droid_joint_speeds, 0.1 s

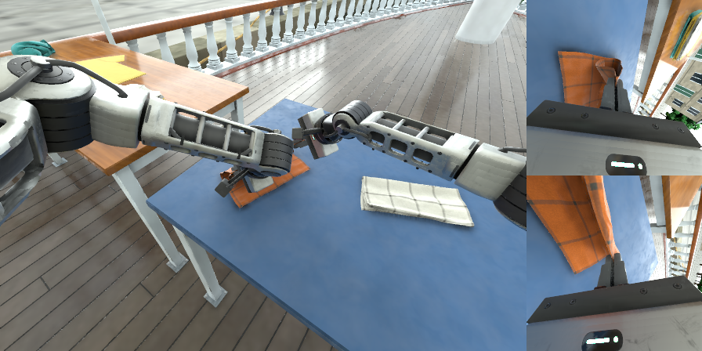R joints 70 28 -79 72 -114 41 -80, 646 -76 880, 56 42 -71, 58 42 70, 2. L joints 91 9 -115 90 53 -89 35, 528 83 880, 56 42 -72, 58 42 70, 2. Torso joints 396. Base. Head 2 45. Camera 121 3 1272, 71 3 -71, 4 -100 0

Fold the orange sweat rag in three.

[-0.14, 0.16, -0.02, 0.20, -0.13, -0.12, 0.10, 1.00, -0.12, -0.14, -0.07, -0.01, -0.11, -0.10, 0.18, 1.00, 0.000, 0.000, 0.000, 0.00, 0.00, 0.00]
